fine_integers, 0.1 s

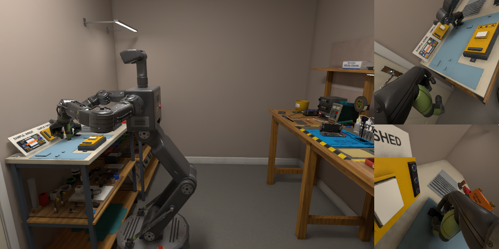R 598 -204 1, 2 -24 -97, 8 -97 24, 5, tips 18 31 107, 18 59 108, 6 43 74, -9 40 65, -21 39 59. L 383 291 132, 0 0 -100, -85 52 0, 19, tips 17 -23 107, 17 -71 108, 6 -43 74, -10 -41 66, -21 -40 59. Base. Camera -300 1425 518, 4 -97 -25, -100 -4 -1
59818,-20390,79,28956,1206,126,494,1751,3133,10744,1830,5929,10817,579,4325,7374,-944,3990,6543,-2137,3921,5909,38293,29065,13225,15339,-27396,24,1877,1670,-2325,10672,1691,-7070,10769,632,-4334,7426,-985,-4058,6592,-2110,-3957,5923,0,0,0

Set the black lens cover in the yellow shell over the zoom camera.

59838,-20403,-128,28929,1220,99,0,1851,3733,10344,1930,5329,10517,679,4325,7073,-944,3990,6243,-2137,3921,5709,38307,29080,13217,15337,-27392,27,1895,1661,-2244,10685,1689,-7076,10766,633,-4334,7436,-986,-4057,6593,-2084,-3961,5934,4,-3,0
